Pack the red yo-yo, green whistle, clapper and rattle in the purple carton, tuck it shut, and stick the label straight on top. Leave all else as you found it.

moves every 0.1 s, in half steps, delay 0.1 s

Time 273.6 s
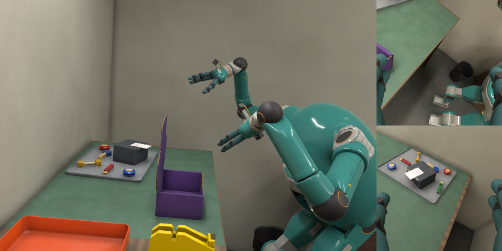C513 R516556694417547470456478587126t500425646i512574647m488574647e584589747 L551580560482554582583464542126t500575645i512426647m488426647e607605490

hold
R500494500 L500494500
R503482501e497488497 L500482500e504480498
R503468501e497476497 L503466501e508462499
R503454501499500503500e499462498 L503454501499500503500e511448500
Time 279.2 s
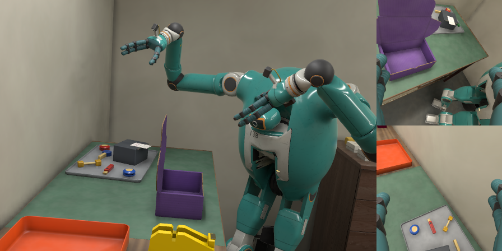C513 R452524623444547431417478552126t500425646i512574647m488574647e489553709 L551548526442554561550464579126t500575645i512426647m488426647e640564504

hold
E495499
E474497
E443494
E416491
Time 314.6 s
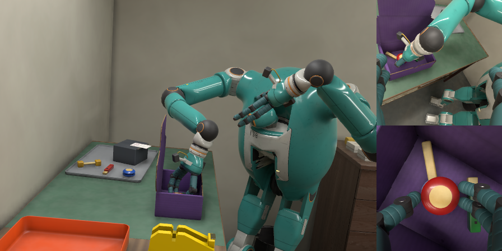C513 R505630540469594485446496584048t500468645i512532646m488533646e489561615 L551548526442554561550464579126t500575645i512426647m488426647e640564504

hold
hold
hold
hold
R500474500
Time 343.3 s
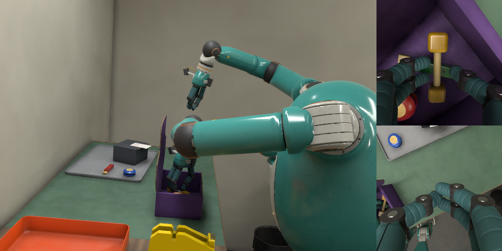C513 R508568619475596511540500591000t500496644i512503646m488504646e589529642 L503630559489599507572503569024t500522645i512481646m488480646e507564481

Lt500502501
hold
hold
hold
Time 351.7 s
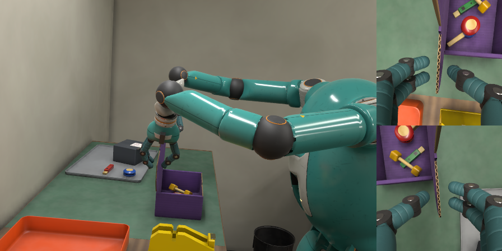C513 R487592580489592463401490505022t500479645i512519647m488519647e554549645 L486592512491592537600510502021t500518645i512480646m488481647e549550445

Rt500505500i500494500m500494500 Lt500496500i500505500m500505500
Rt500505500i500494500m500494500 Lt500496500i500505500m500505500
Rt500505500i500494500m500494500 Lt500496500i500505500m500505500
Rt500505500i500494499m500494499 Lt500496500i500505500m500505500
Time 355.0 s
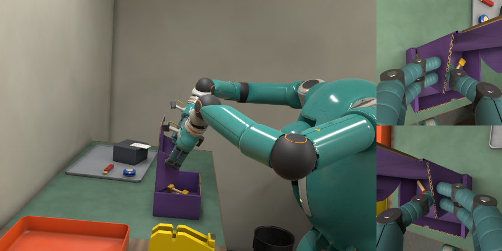C513 R497592570460580455493546589000t500489646i512505646m488508646e563554657 L496593522462580547511454588000t500510646i512494646m488492646e558556433

R536522497494498508500 L536520499506502508500
R538528499496498508500 L538526499506502508500
R536532499496498508500i500496499m500491497 L536530499506502506500
R534536499494496506500 L536536499508502504500
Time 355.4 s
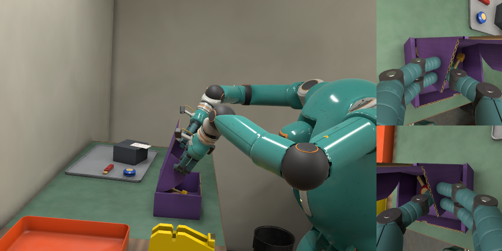C513 R504596570455576453490548587000t500489646i512505645m488508646e568557662 L503597522457576549514452587001t500510646i512494645m488490646e563559429

R532540499494496504500 L532538499508504504500t500487494i500503500m500510497
R524538499494496504500 L524534499506504502500
R516532501494496502500t500510496i500496499m500492497 L518528499506504502500
R508520502t500503498i500498499m500498499 L508518498i500505498m500512495
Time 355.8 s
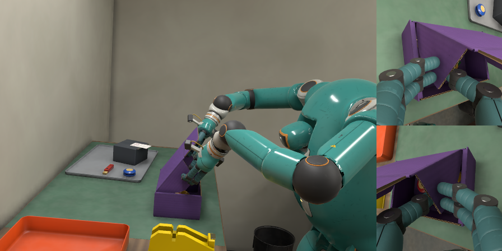C513 R511603570453572448486551585001t500489646i512506646m488508647e574561665 L510603522455572553517449584002t500510646i512492646m488489647e569564425

R502510504t500499500i500501500m500501500
R498504506t500498500i500502500m500503500
R498502506t500498500i500504500m500504500
Rt500497499i500505500m500505500
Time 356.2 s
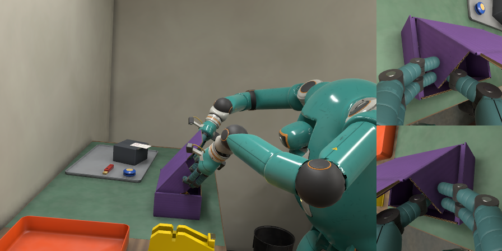C513 R511605571454571447485552584006t500486647i512507646m488511647e576562666 L510605522455571554518448584002t500510646i512492646m488490647e570566424

Rt500495499i500509501m500507500
Rt500495499m500505500
Rt500497499
Rt500501500
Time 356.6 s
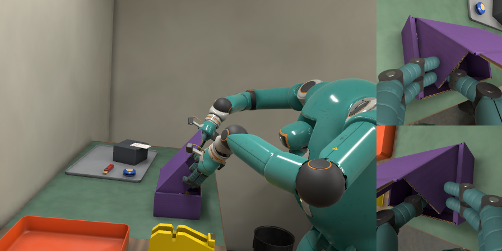C513 R511605571454572447485552584018t500480646i512515647m488517647e576562667 L510605522455571554518448584002t500510646i512492646m488490647e571566424

R502498500t500499500i500504500m500503500 L500502500
R510492502i500504500
R522482505t500497500i500505500m500504500 Lt500487493i500504499
R526478505t500496500i500505500m500504500
R526480509498500498500
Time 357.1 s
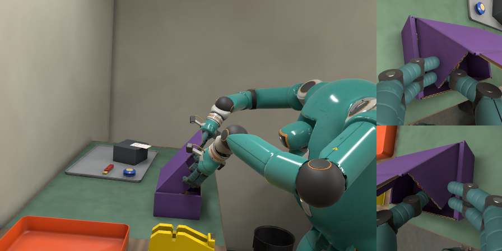C513 R514603571454571447485552584023t500479645i512520647m488520647e577561668 L510605522455571554518448584002t500510646i512492646m488490647e571566424

R517480521487504484500i500502500
R509480536473508467500
R503476536467512459500
R499472528465514459500
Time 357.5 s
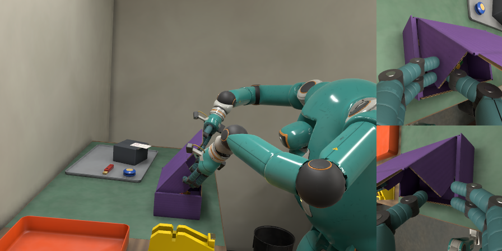C513 R518598576461571442495561579029t500476646i512523647m488523647e582556672 L510605522455571554518448583002t500510645i512492646m488490647e571566424

R499470520465514459500
R500470514465512457500
R500470508465512457500
R500470504465514459500t500499500i500501500m500501500
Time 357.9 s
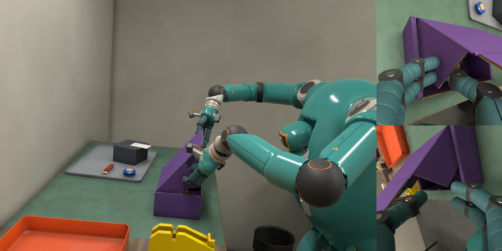C513 R518592581476565428524576560030t500476646i512523647m488523647e586554675 L510605522455571554518448584002t500510645i512492646m488490647e571566424

R500470500467516459500
R496472498467516459500
R492472494467516457500
R488472490467516459500
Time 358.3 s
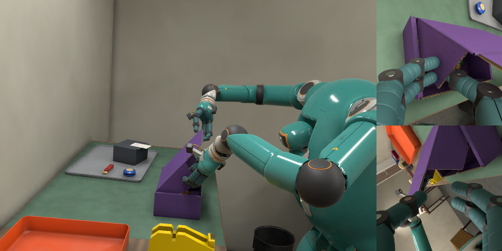C513 R517585581485551416554576537031t500475646i512524647m488524647e587557674 L510605522455571554518448584002t500510645i512492646m488490647e571566424

R485474482467516461500e490516490
R485480476469514463500
R489490484481508477500
R496500494
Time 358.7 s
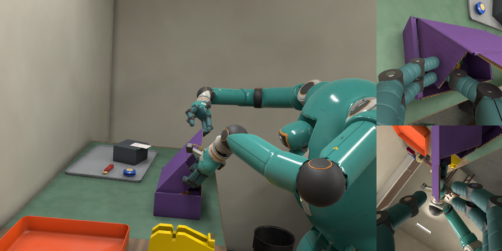C513 R515579577488534407578561513031t500475646i512524647m488524647e584561672 L510605522455571554518448584002t500510645i512492646m488490647e571565424

hold
hold
R500504488t500501500i500499500m500499500 Lt500484492i500505499m500514494
R499510476t500505499i500496499m500496499 Lt500476487i500512496m500520491
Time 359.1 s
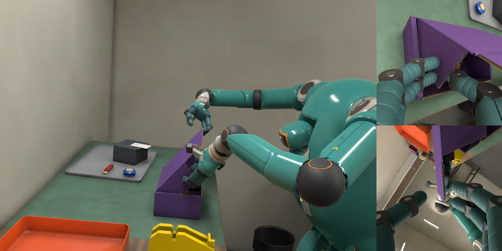C513 R514579576488532406580559510031t500475646i512524647m488524647e584562672 L510605522455571554518448584002t500510645i512492646m488490647e571566424

R497512470t500503500i500496500m500496500 Lt500472483i500516494m500524488
R497512472500502500500t500506499i500495499m500495499 Lt500472482i500516493
R499510474500502502500t500514495i500489497m500489497
R499510476t500503499i500497499m500497499
